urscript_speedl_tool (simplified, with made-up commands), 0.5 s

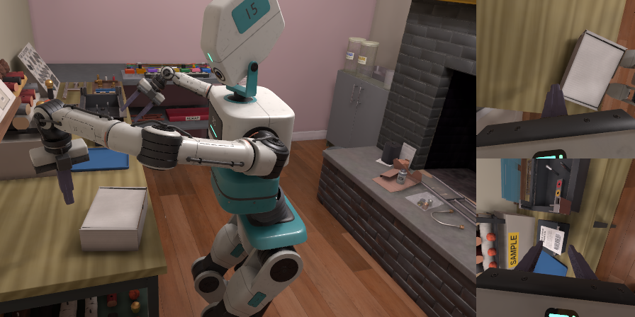R -458 614 1696, -66 72 -22, 68 69 23, 66. L -425 586 913, -1 99 14, 82 -7 57, 0. Base. Camera 1559, 3 43 90, 100 -7 0

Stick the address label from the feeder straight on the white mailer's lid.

right: speedl(in_tool([-0.003, 0.009, 0.033, 0.32, -0.03, -0.01]), a=5)
right: rq_move(124)
left: speedl(in_tool([0.000, 0.000, 0.000, 0.00, 0.00, 0.00]), a=5)
left: rq_move(255)
set_base([0.000, 0.000, 0.000])
